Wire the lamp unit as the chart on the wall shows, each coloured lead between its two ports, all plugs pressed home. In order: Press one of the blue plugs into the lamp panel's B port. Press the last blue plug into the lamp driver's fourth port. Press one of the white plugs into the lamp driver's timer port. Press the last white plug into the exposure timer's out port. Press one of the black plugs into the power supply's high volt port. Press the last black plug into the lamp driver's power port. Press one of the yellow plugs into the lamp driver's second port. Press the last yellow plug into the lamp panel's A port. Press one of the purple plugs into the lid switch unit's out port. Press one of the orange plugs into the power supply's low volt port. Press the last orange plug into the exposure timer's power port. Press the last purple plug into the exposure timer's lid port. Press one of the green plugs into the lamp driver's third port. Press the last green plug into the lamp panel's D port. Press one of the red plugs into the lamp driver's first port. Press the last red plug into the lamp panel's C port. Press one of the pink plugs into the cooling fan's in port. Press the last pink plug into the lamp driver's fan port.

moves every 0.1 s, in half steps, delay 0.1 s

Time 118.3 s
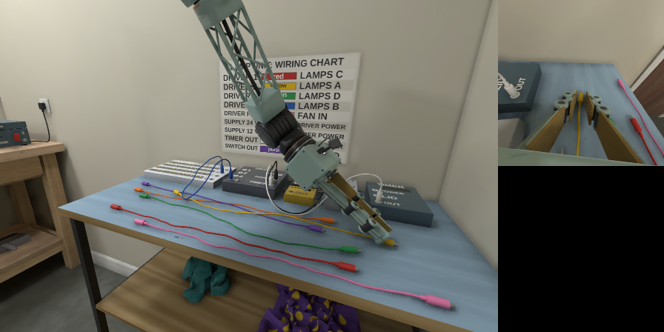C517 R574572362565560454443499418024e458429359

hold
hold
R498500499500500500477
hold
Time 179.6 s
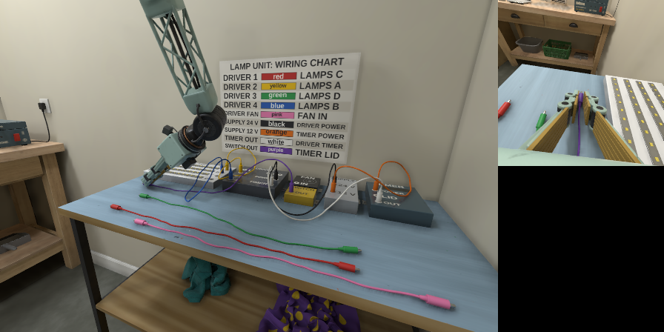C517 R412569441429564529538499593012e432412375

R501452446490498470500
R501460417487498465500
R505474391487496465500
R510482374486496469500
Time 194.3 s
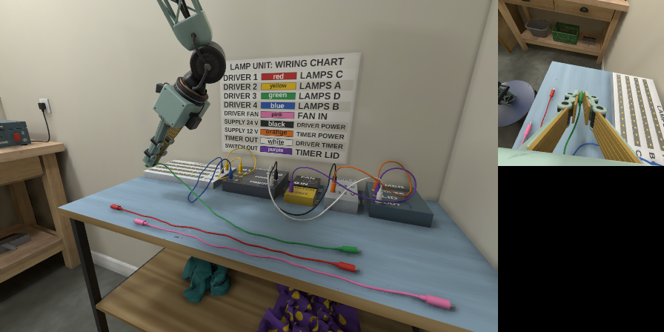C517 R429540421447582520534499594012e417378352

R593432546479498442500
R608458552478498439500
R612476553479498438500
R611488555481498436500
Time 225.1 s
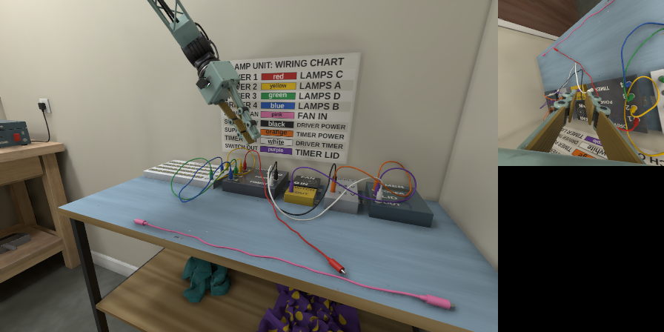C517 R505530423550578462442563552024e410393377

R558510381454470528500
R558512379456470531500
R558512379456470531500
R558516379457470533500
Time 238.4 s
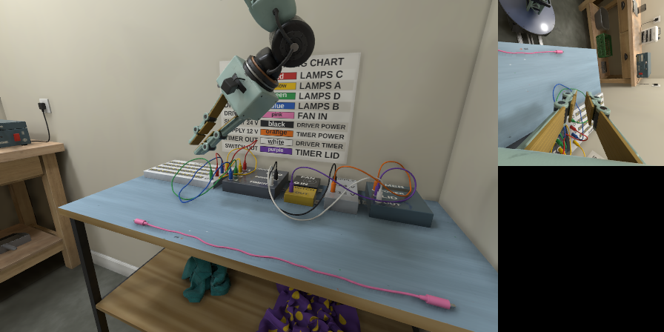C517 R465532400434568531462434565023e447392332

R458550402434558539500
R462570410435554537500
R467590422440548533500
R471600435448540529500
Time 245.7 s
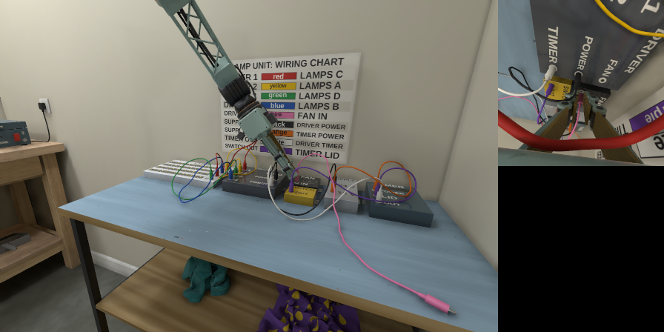C517 R537563437558580483527501596012e430419383

R500516500502500501500
R500520500
R502522501
R502524501
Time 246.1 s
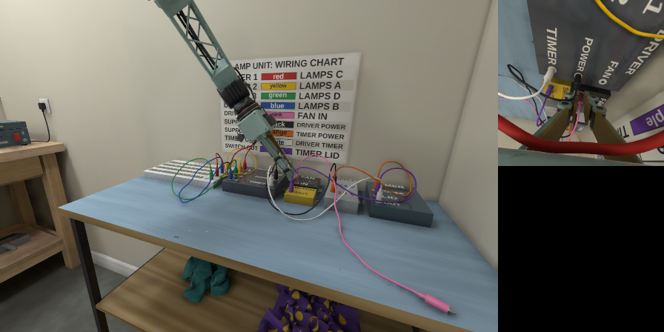C517 R537564437559579484527500596012e430420383

R502522499
R500500500
hold
hold
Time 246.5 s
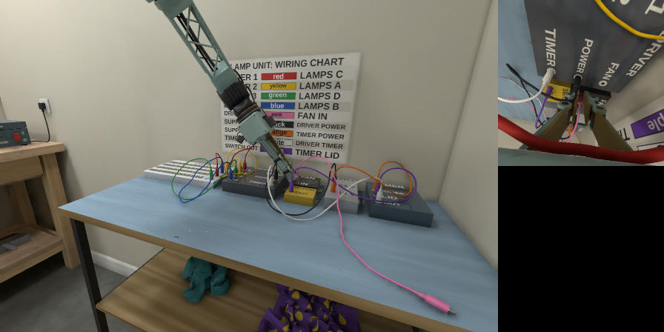C517 R537565437558579484526500596012e430420383

R502502501501500498500
hold
hold
R500500500
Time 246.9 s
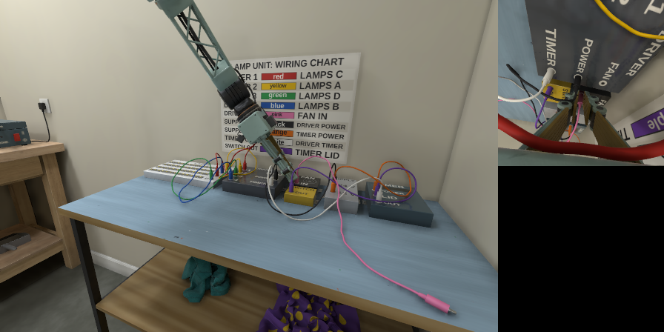C517 R537565437558580484527500596012e430420383

hold
hold
hold
hold
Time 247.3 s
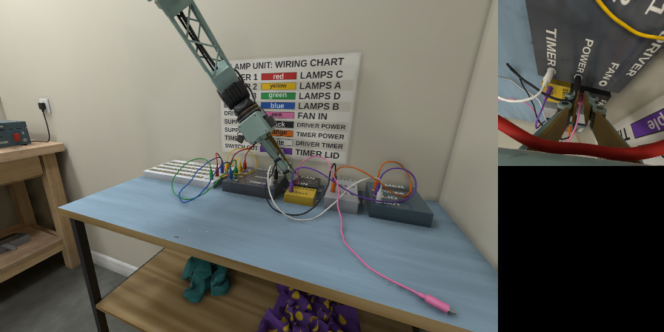C517 R537565437558580484527500596012e430420383

R500502500501500498511
hold
hold
hold
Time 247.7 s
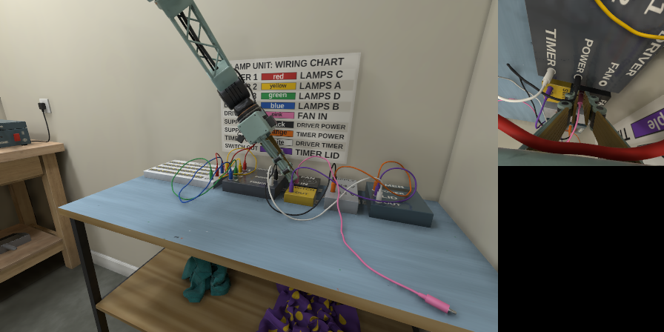C517 R537565437559579484527500596017e430420383

hold
hold
R496492501
R486478504
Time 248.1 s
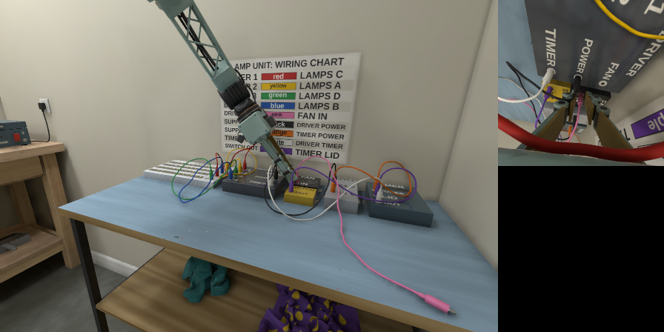C517 R537565437558580484527500596024e430420383

R473456507498498501500
R462434508495496503500
R465412504486490504500
R480394498475480507500
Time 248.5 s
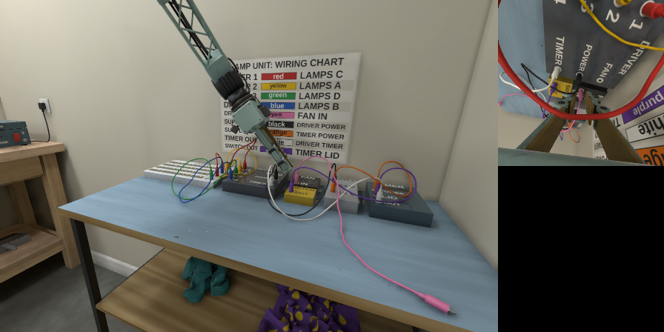C517 R530552438559579483522504597024e423410381

R497394480464470510500
R512404460456462514500
R522424440449456516500
R532450413444452519500
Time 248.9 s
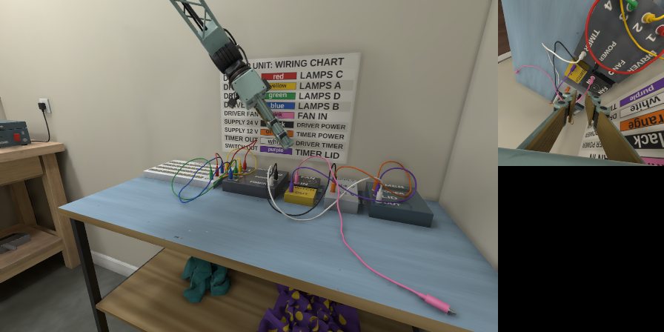C517 R532532431557579476494533594024e420400375

R538474392442450521500
R543496381441452522500
R541506381445454524500
R539510380447456524500
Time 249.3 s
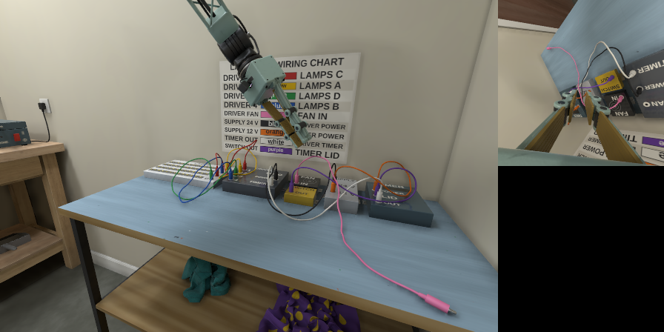C517 R540529408555576466456561566024e426397367

R538510378447456524500
R537512382449458525500
R537512382448460527500
R537512380448460529500
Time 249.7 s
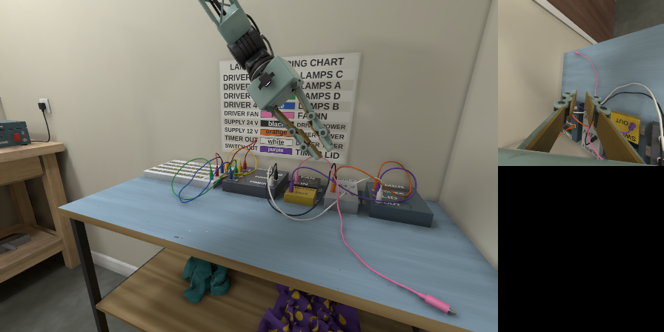C517 R547531383554572457429566523024e433396358

R535514381450460529500
R534520383451460532500
R534532385451462532500
R531552392451462534500
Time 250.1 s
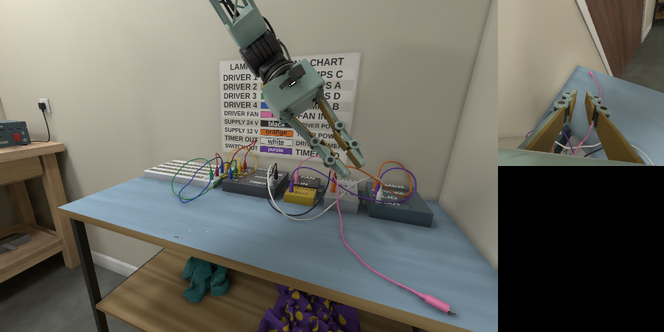C517 R555535358552568449415548478024e441398350

R526570405453464532500
R521588421456468531500
R517598436461472526500
R513598456469476522500
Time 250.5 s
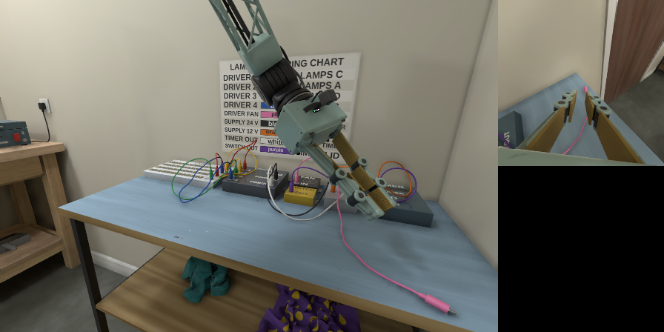C517 R559552341550563441417516447024e452410349

R507584469476482518500
R504562480484488512500
R503540488491492508500
R501516496497496503500
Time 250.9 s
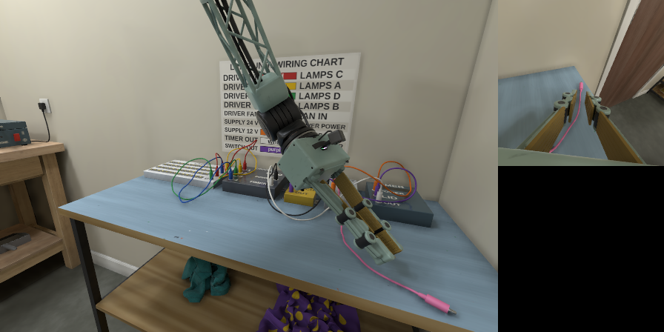C517 R561566336550560438422500438024e458421351

hold
hold
hold
R507504490
R517504476
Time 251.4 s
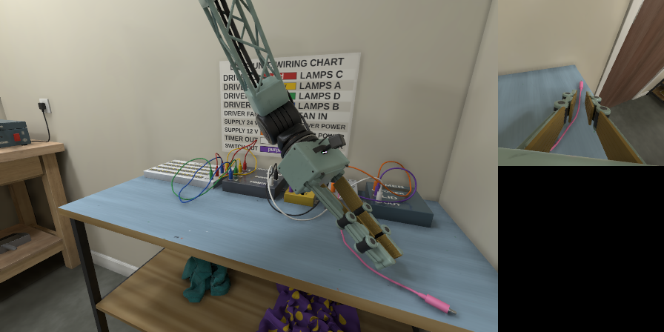C517 R561566336550560438422499437024e459421350

R532508461
R538508455501498498500
R541516454
R535520458
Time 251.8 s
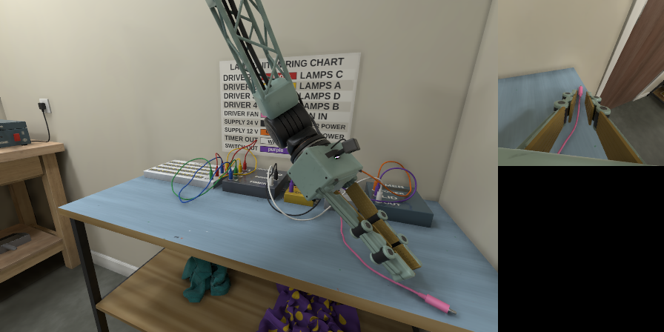C517 R567568328550560438422499437024e464424345

R525522472
R513520483
R506512495
hold
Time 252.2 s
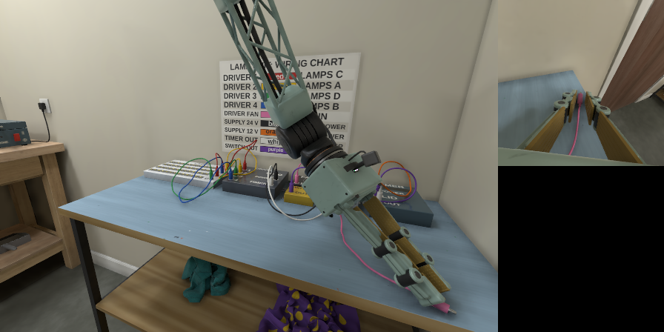C517 R572572322550560438422500437024e467427342

hold
R500500500500500500477
hold
hold
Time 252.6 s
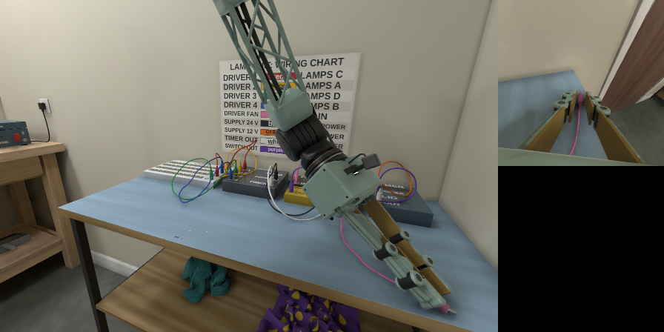C517 R572573322550560438422500437023e467427342

hold
hold
hold
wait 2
R499480502
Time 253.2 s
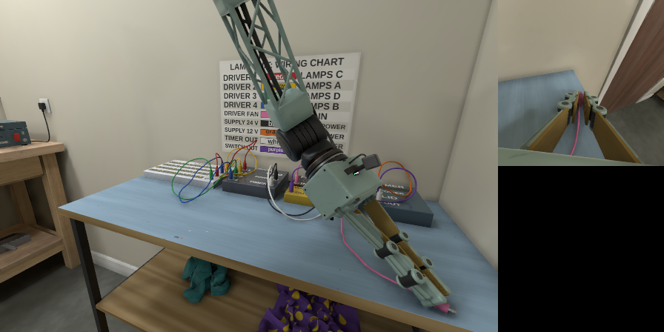C517 R572573322550560438422500437012e467427342

R497458503501500502500
R495428509507500506500
R494410513512500510500
R490390520517502513500
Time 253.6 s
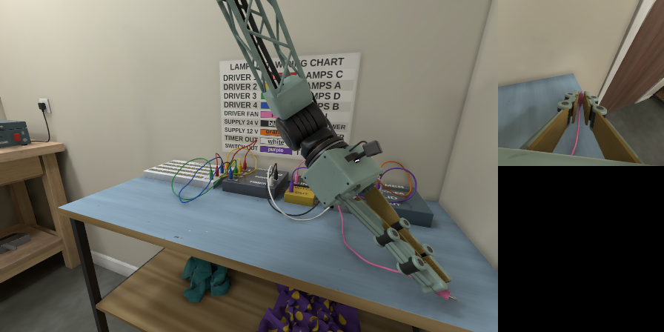C517 R572563324550562440423500436012e462416339

R488380526522502517500
R486378535525502520500
R483384543525502522500
R475396564527502522500
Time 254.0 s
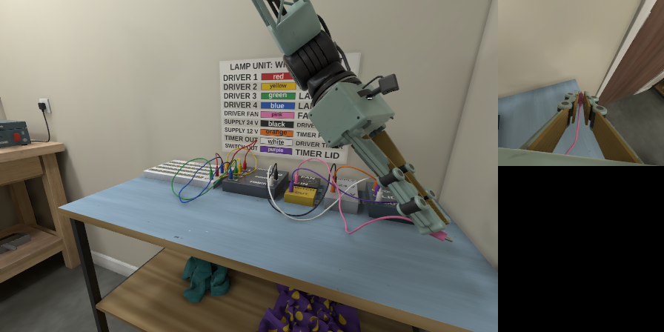C517 R569538330542575450423501437012e451396331

R465416584528502525500
R456442602530500525500
R451468611531500524500
R449484616529502523500
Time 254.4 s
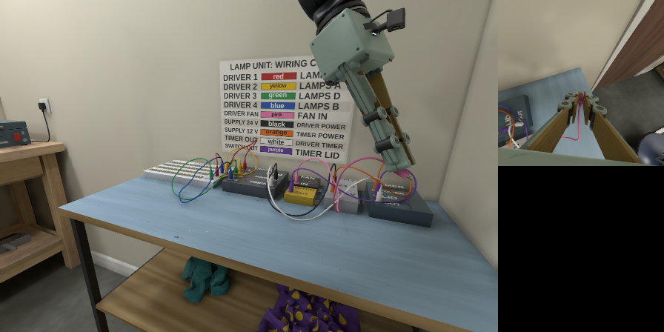C517 R561522348529589465422501437012e444388330

R449492618529502523500
R448498620531500524500
R448498620531500524500
R452498621531500524500
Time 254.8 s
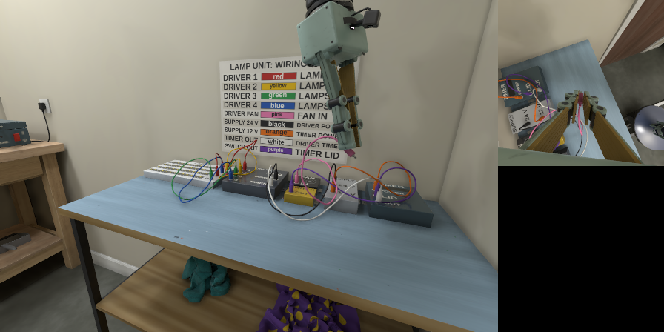C517 R550520372516597482422501438012e443390335

R457500627533500524500
R463504627532500526500
R469504626532500526500
R475508628534502525500
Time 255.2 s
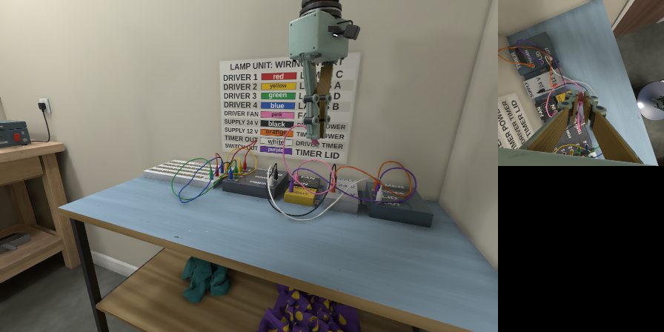C517 R541520398500600500421500438012e446397341

R475510628534502525500
R477514629534500525500
R479522629536500525500
R482544620536502525500
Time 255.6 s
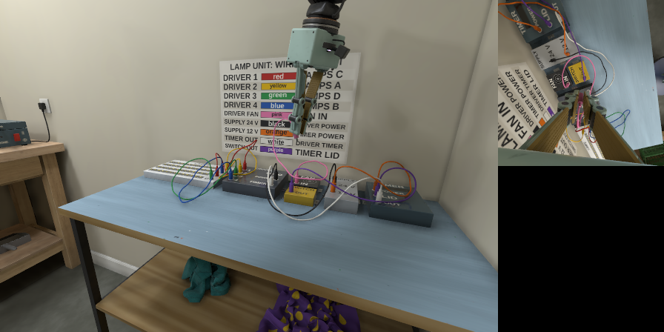C517 R536522424484597520421500439012e454411348

R485570602536502525500
R491600572534502525500
R497616545531502522500
R500614523527504516500
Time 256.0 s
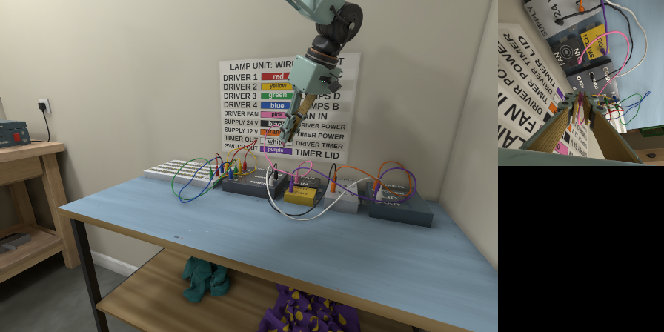C517 R533537443469587538421498438012e464432352

R500600513520504510500
R501572504511502505500
R502550501
R500526500
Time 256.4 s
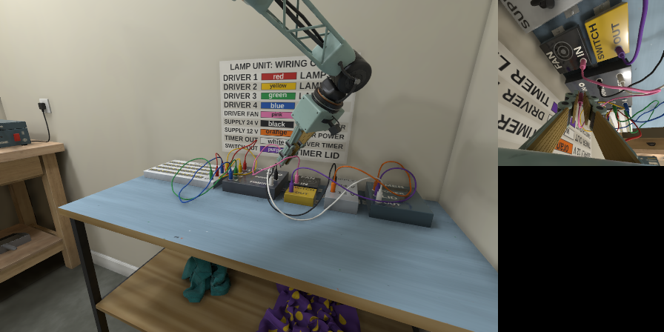C517 R533555445463580548421499439012e470444351

R500510500
hold
hold
hold
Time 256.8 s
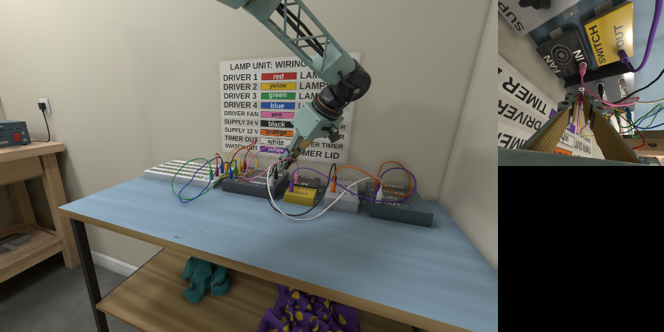C517 R533557445463580548421500439012e470444351

hold
R500504500
R499508502
R499512502502502501500
R498512499
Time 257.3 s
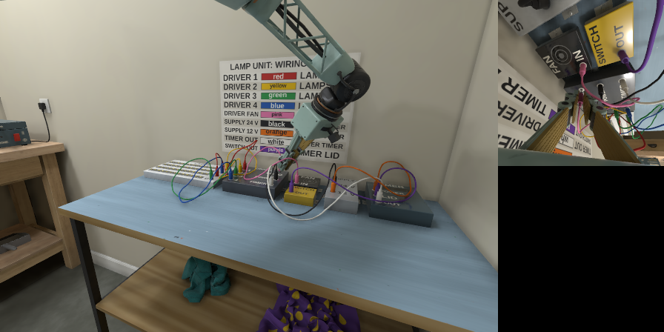C517 R533558446463580547421500439012e470444351

R499512498
R500510500
R500514500
R499516502
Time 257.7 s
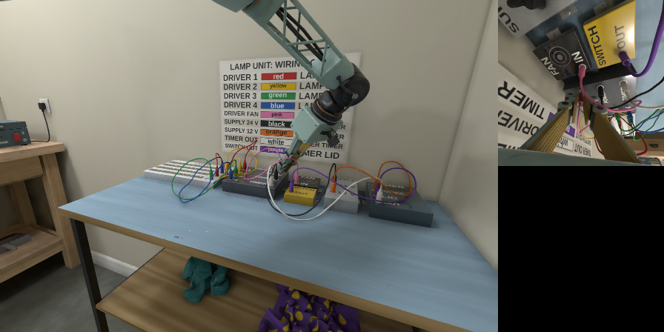C517 R533560445463579549420500440012e470445351

R499518502
R499522502
R500524500
R499524502
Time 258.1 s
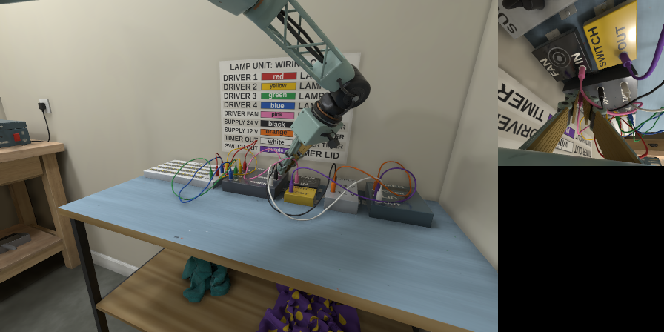C517 R533562445463579549420500440012e471446351

R500520500
R499522502
R499522502
hold
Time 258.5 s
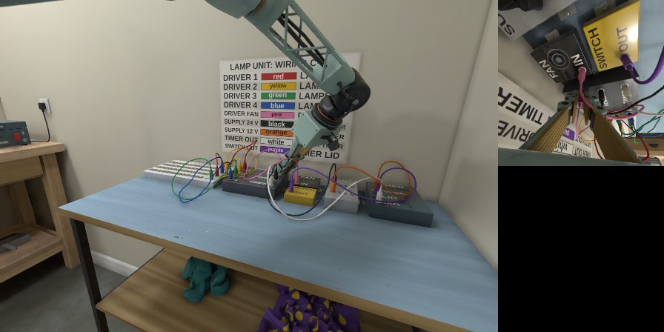C517 R533563445463579549420500440013e471447351

hold
R499508502
R499500502
R499498502
hold
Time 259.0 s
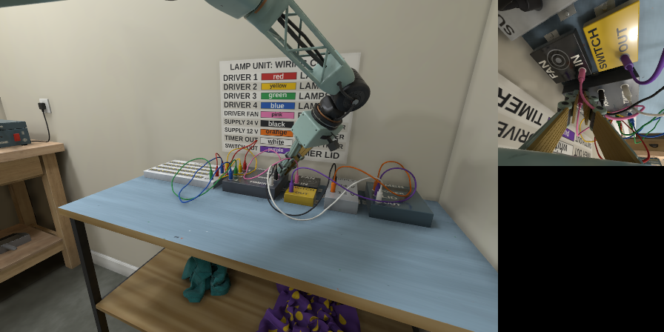C517 R533563445463579549420500440012e471446351

hold
R500498500500500500511
hold
hold
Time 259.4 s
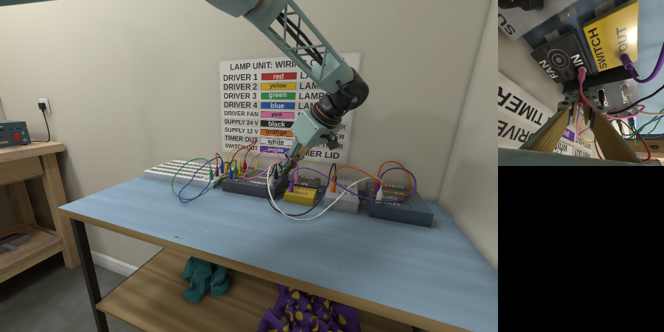C517 R533563446464580548420500440012e470446351

hold
hold
R500502500
R504494495
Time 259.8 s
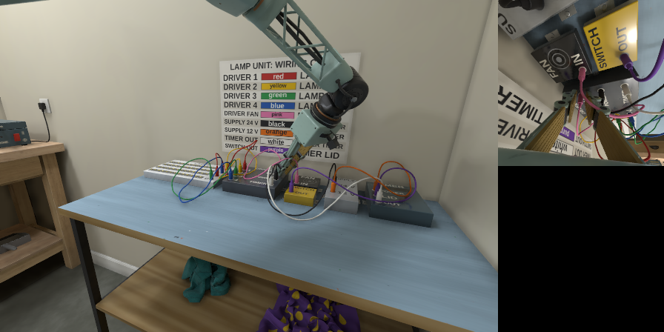C517 R533562446464580548420500440023e470446351

R510478486
R516452473
R518428466498502499500
R506408464492504500500
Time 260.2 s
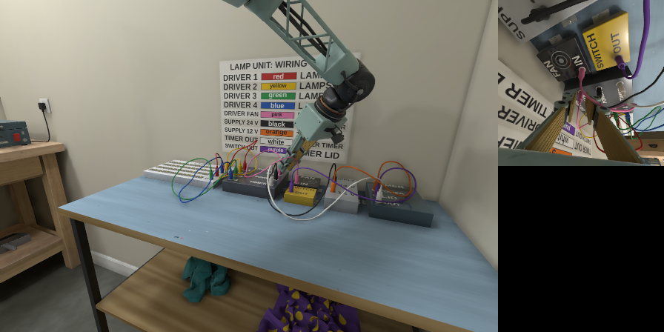C517 R536554441464580548420500440023e470440348

R486392469484508497500
R467390472478512496500
R455394470474514495500
R451410461471514494500
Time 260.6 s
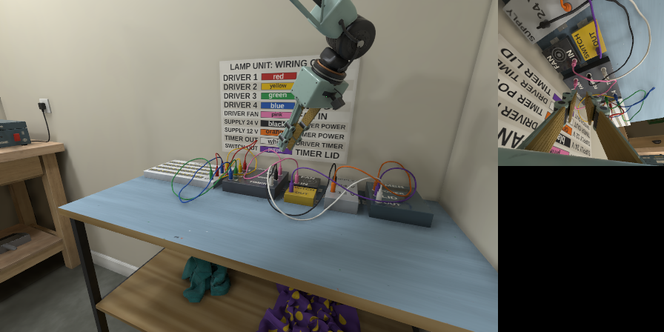C517 R530532434471586542414496448023e459417345

R445432444469516493500
R444448427469518491500
R444466407467520490500
R442480393465520490500
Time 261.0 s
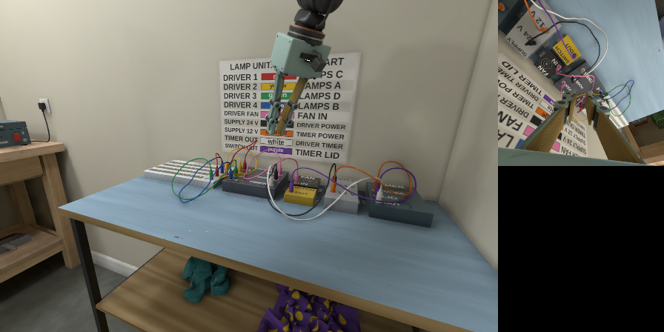C517 R519520420482594528408493462023e443392340

R437490386466522488500
R438492384467522486500
R444494392468520487500
R453496405472518490500
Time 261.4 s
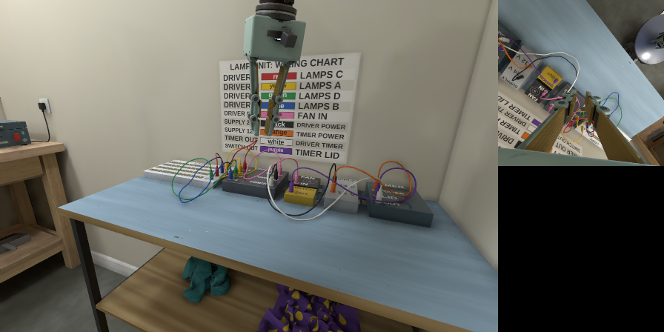C517 R507519396495599512402497480023e426374332

R464498429476514491500
R475498451481510494500
R486500475
R496502491
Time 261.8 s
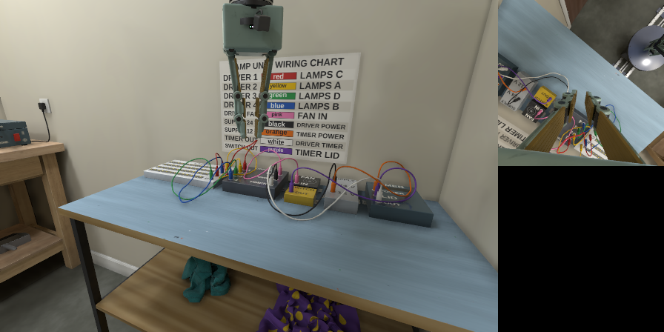C517 R501518385500600502401501488023e419368329

hold
hold
R500500500498500499500
hold
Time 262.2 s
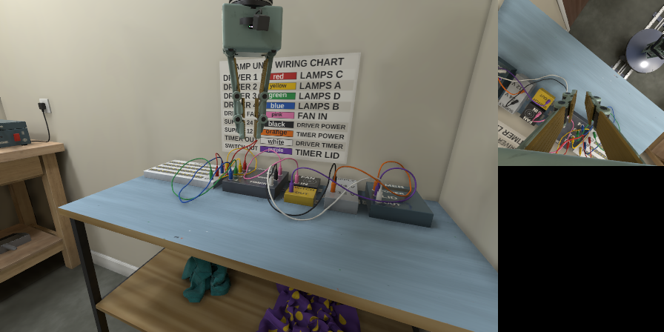C517 R501518385500600500401500487023e420368330

hold
hold
hold
hold
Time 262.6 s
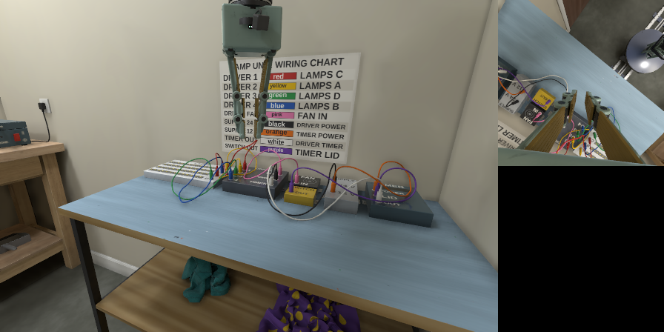C517 R501518385500600500401500487023e420368330

hold
hold
hold
hold
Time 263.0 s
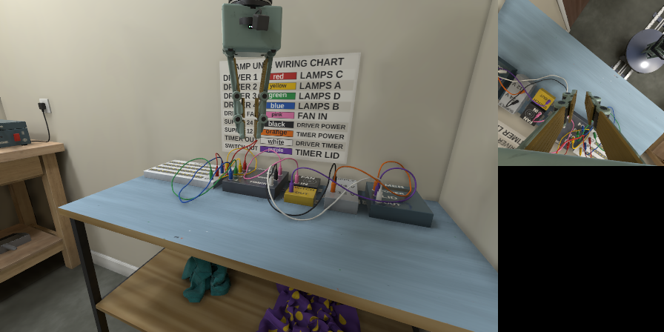C517 R501518385500600500401500487023e420368330

done
